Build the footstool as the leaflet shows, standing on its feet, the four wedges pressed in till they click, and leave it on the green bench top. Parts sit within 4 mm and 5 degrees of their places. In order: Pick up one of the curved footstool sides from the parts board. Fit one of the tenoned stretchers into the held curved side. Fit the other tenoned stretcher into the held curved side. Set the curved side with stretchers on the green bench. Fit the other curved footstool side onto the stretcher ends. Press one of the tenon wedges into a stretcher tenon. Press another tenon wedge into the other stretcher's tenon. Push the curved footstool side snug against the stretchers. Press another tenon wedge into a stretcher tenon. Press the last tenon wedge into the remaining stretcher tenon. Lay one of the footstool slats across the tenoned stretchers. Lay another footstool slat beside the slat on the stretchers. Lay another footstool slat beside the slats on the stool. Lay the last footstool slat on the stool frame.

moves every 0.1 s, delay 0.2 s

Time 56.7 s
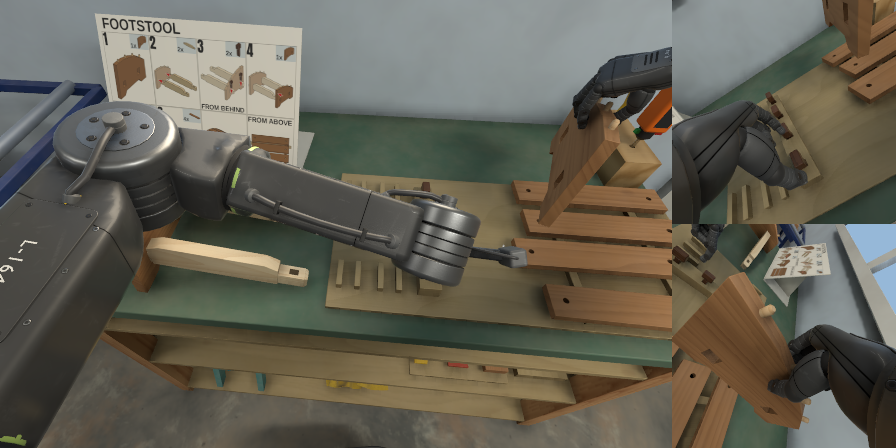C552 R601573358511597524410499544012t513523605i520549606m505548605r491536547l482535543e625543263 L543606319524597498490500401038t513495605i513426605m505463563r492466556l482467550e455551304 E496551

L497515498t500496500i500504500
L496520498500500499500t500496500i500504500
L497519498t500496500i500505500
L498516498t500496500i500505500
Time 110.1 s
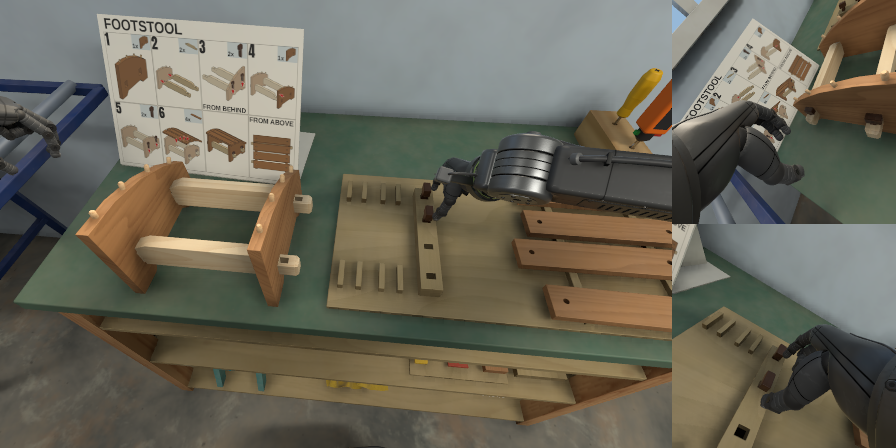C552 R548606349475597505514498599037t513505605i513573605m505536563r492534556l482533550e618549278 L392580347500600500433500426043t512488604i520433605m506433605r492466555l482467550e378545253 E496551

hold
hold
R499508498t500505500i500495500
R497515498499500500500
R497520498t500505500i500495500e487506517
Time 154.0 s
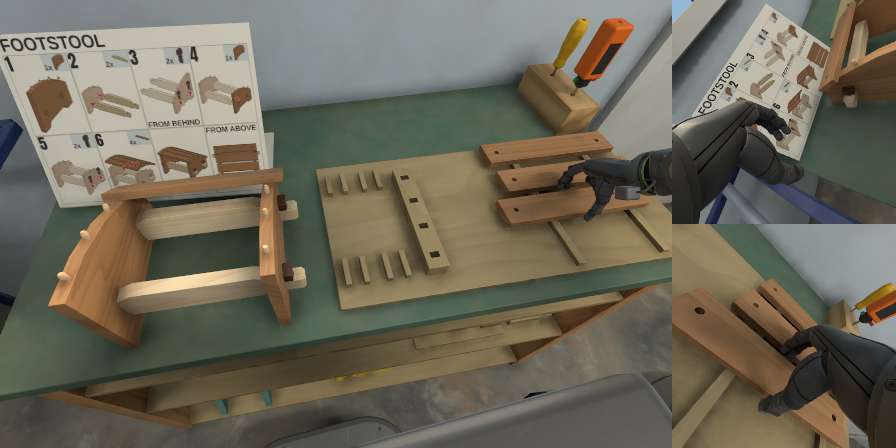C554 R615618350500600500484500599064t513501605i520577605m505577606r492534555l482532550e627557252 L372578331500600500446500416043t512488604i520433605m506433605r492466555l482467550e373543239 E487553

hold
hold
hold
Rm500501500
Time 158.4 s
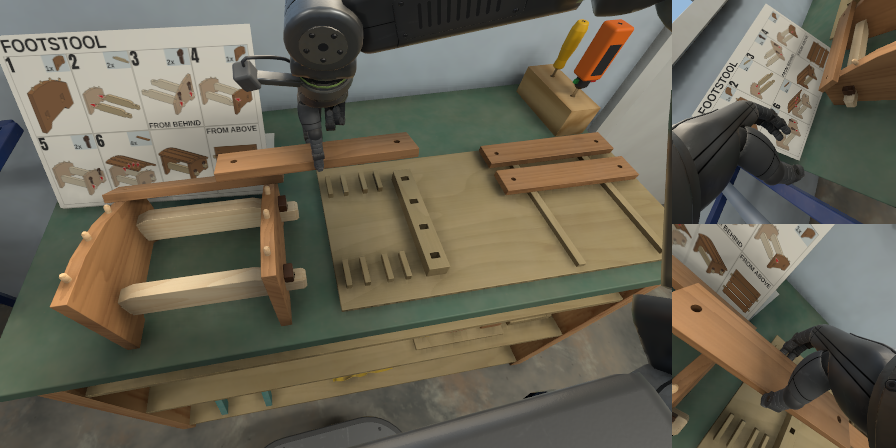C554 R493579341505596474486527595051t513506605i520570605m506570605r491536547l482535543e566512310 L372579331500600500446500416043t512488604i520433605m506433605r492466555l482467550e373544238 E487553

R429507490494500500500e434518503
R430512489494500500500
R433516489495500500500e440540504
R443518489495500500500e451544504
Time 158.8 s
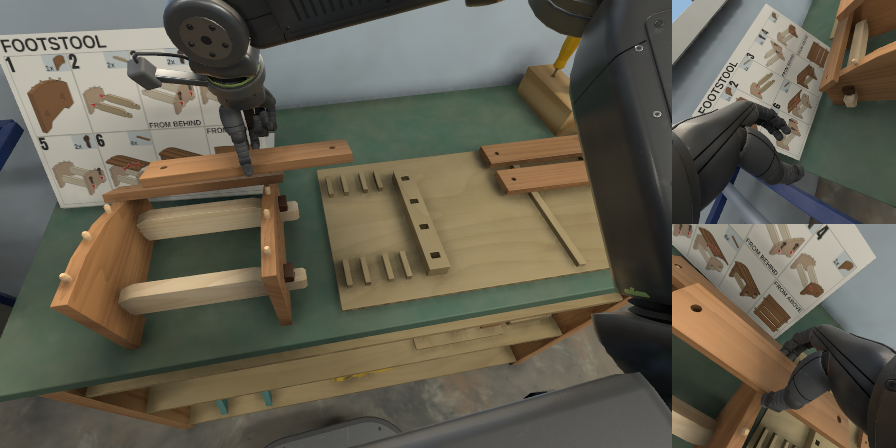C554 R470579338506594466487534593051t513506605i520570605m506570605r491536547l482535543e542512311 L372579331500600500446500416043t512488604i520433605m506433605r492466555l482467550e373544238 E487553

R457516491e464542504
R474512494498500501500
hold
hold
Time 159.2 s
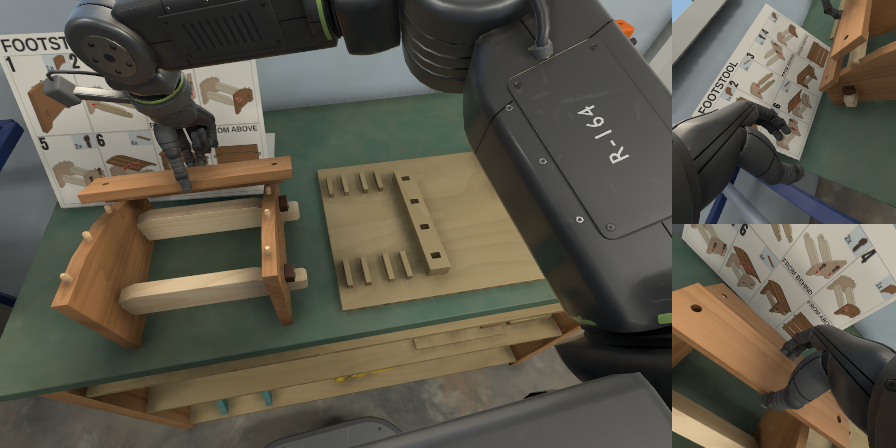C554 R451584335507592460487540591051t513506605i520570605m506570605r491536547l482535543e524523311 L373579331500600500446500416043t512488604i520433605m506433605r492466555l482467550e374543238 E487553

hold
hold
hold
hold
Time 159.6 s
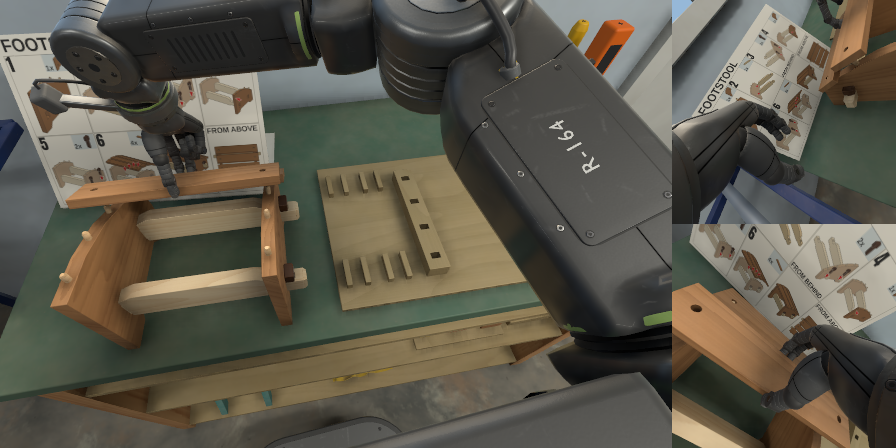C554 R447586334506591460487540590051t513506605i520570605m506570605r491536547l482535543e521526311 L373579331500600500446500416043t512488604i520433605m506433605r492466555l482467550e374543238 E487553

hold
hold
hold
R501502500500501499500
R501504502499502498500e500513504
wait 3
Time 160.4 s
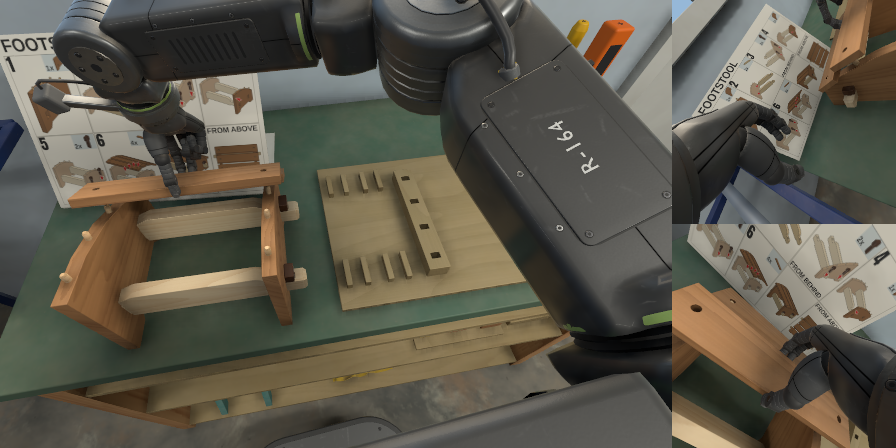C554 R448586335506591460488541590051t513506605i520570605m506570605r491536547l482535543e521527311 L373579331500600500446500416043t512488604i520433605m506433605r492466555l482467550e374543238 E487553

R500501498
hold
hold
R500501498
R500503497501500500500
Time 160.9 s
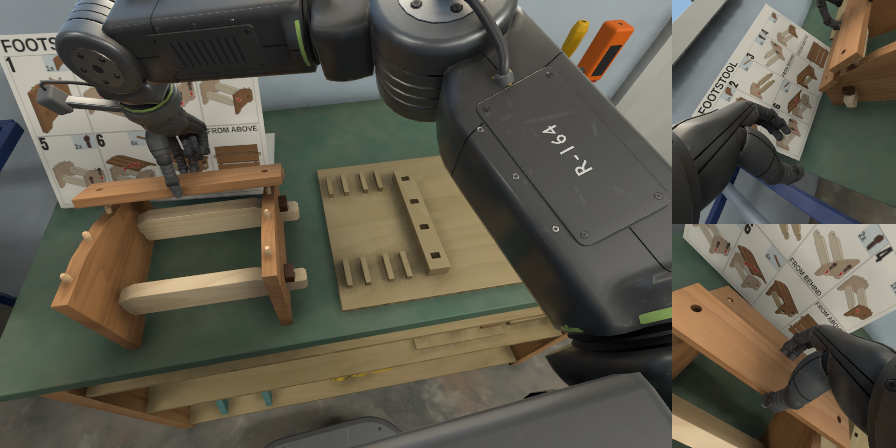C554 R448587335506591459489542590051t513506605i520570605m506570605r491536547l482535543e521528312 L373579331500600500446500416043t512488604i520433605m506433605r492466555l482467550e374544238 E487553

R500505496
R500507495
R500508495
R500509495e503513505
R500508495e503515506
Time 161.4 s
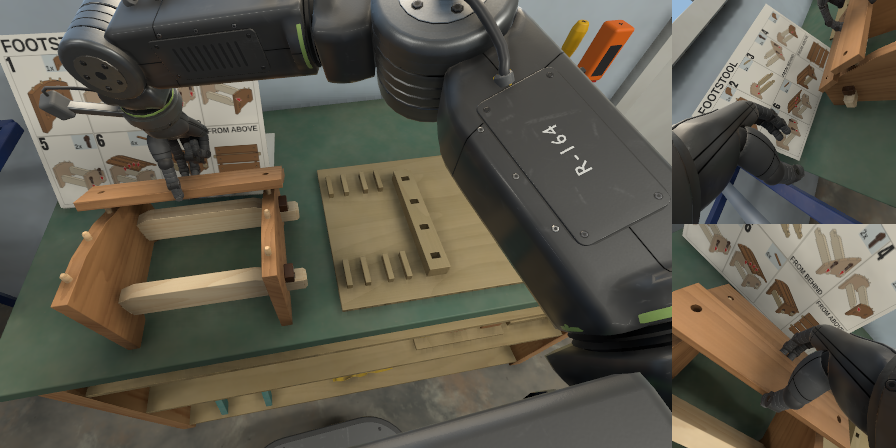C554 R448588335506591460489541591051t513506605i520570605m506570605r491536547l482535543e521529312 L373579331500600500446500416043t512488604i520433605m506433605r492466555l482467550e374544238 E487553

R500506496e504516506
R500504496
hold
hold
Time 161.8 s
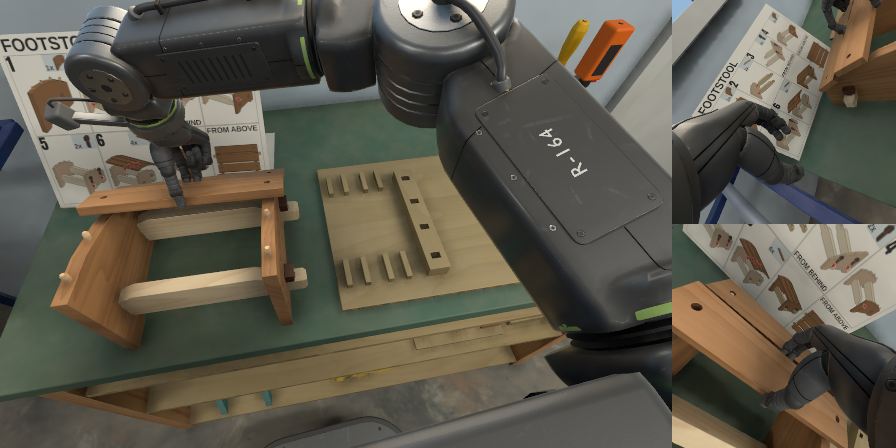C554 R448590334506591460489541591051t513506605i520570605m506570605r491536547l482535543e522531313 L373579331500600500446500416043t512488604i520433605m506433605r492466555l482467550e374543238 E487553

R499501498
hold
hold
R499502498500499498500
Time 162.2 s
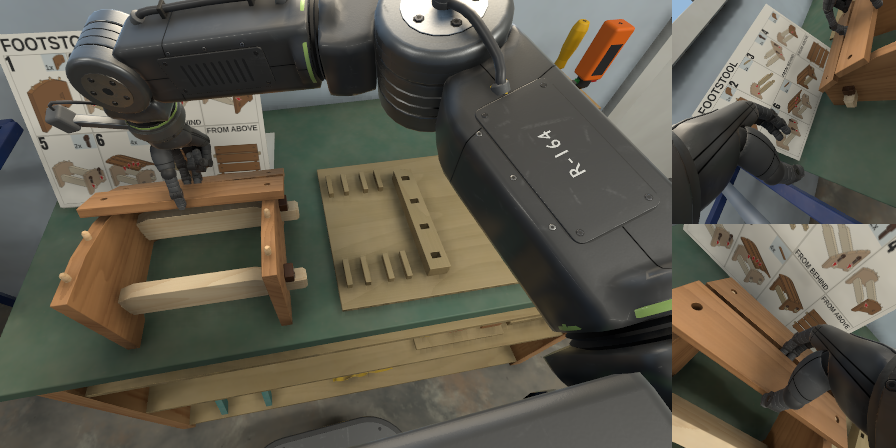C554 R448591333506591460489541591051t513506605i520570605m506570605r491536547l482535543e522532313 L373579331500600500446500416043t512488604i520433605m506433605r492466555l482467550e374543238 E487553

R499504497
R499504497501499498500t500516499i500492500m499492499r500501500
hold
R500503498500499499500
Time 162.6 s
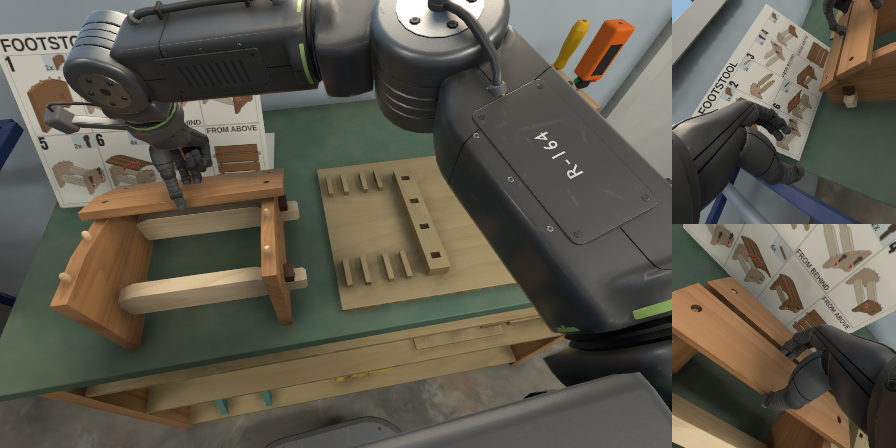C554 R448591333508591460489541591051t513506605i520570605m506570605r491536547l482535543e521532313 L373579331500600500446500416043t512488604i520433605m506433605r492466555l482467550e373543238 E487553

hold
hold
hold
R500502498t500508500i500496500m500497500
R500500499t499500500i500499500m500500499
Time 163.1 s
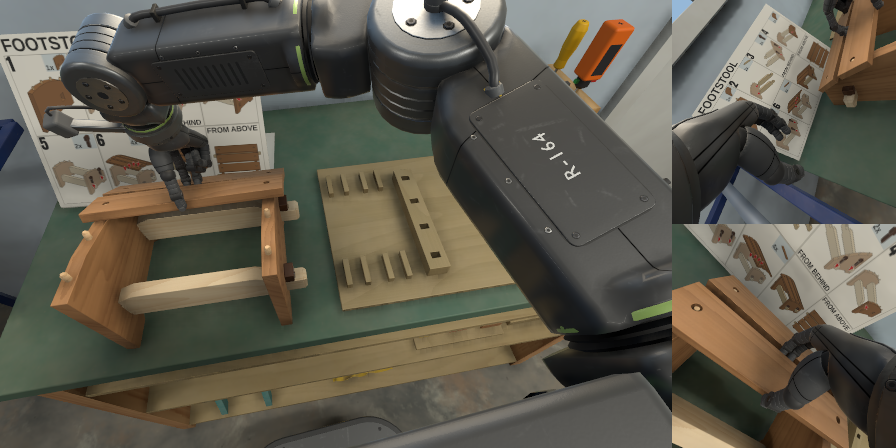C554 R448591333509592461488540591051t513506605i520570606m505570605r491536547l482535543e520532313 L373579331500600500446500416043t512488604i520433605m506433605r492466555l482467550e374543239 E487553

R499495502t500499500i500501500m500501500
R500488505t500499500i500502500m500502500e501497500
R508479510t500498500i500502500m500503500e509489501
R520474514502500500500t500498500i500503500m500503500e521481503
R539479516503500501500t500495500i500507500m500508500r500500503l500500502e539473506
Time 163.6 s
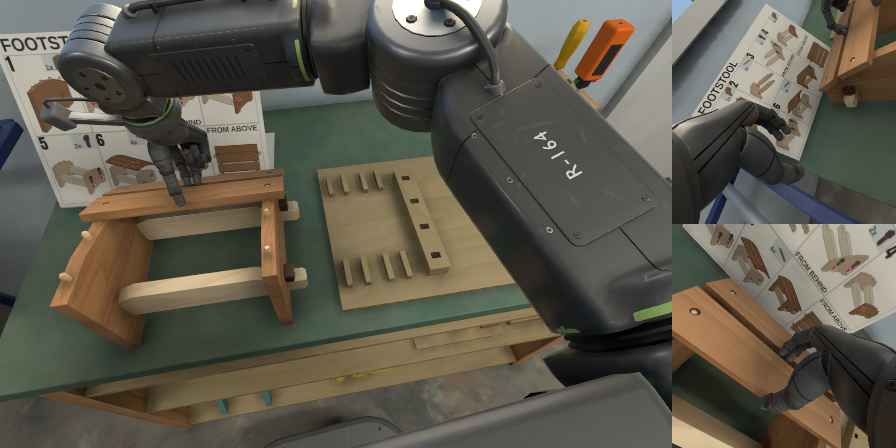C554 R448589334509591460488541591055t513504605i520572606m505572605r491536547l482535543e520531312 L373579331500600500446500416043t512488604i520433605m506433605r492466555l482467550e374544238 E487553

R554488516505500501500i500507500r500498505l501498504e553469506
R565496514505500501500r500498506l501498505e562473506
R570500513505500501500m500501500e567482505
R571502512505500501500e569491504
